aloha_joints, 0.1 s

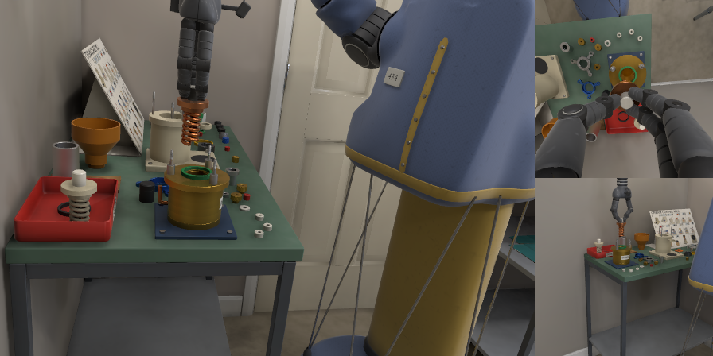R joints 132 22 -116 111 -69 32 113, 678 -34 266, 0 -1 -100, 45 89 -1, 8, tips 0 -15 176, 15 16 178, -15 14 178. Torso joints 626. Camera 1015 742 400, -53 -78 -33, -85 52 13
[2.300, 0.376, -2.022, 1.931, -1.200, 0.566, 1.967, 0.05, 0.000, -0.015, 0.176, 0.015, 0.016, 0.178, -0.015, 0.014, 0.178, 0.626]

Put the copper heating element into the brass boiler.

[2.263, 0.367, -2.012, 1.960, -1.171, 0.530, 2.036, 0.00, 0.000, 0.002, 0.168, 0.015, 0.002, 0.172, -0.015, -0.001, 0.172, 0.625]
